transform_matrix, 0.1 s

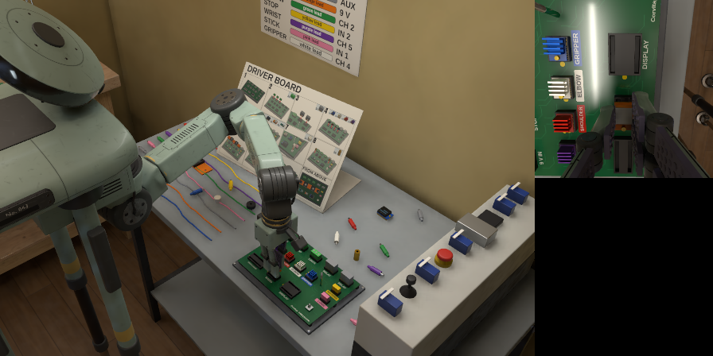R 427 -320 69, 0 0 -100, -100 0 0, 14. Base. Camera -126 -913 995, 51 58 -63, 74 -67 0
matrix: -0.003 -1.000 0.002 0.427 -1.000 0.003 0.003 -0.320 -0.003 -0.002 -1.000 0.069; gripper: 0.014
base: 0.000 0.000 0.000

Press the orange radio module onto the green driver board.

matrix: -0.001 -1.000 0.000 0.427 -1.000 0.001 -0.005 -0.321 0.005 0.000 -1.000 0.065; gripper: 0.000
